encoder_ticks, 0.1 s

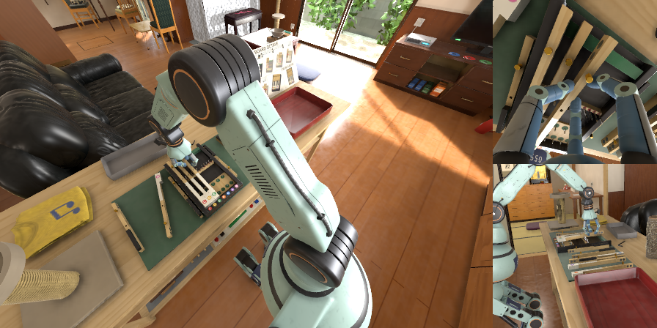R joints -6 29 95 -4 41 98, 520 52 76, 8 -2 -100, 1 -100 2, 25, tips 0 -9 147, 22 15 147, -22 14 146. Torso joints 195. Base. Camera 28 159 673, 41 -40 -82, -70 -71 0
1978,2382,3129,2005,2514,3167,25,0,-9,147,22,15,147,-22,14,146,195,0,0,2048

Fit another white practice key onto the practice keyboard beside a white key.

1978,2382,3129,2005,2514,3167,11,0,5,139,16,4,143,-16,4,143,195,0,0,2048
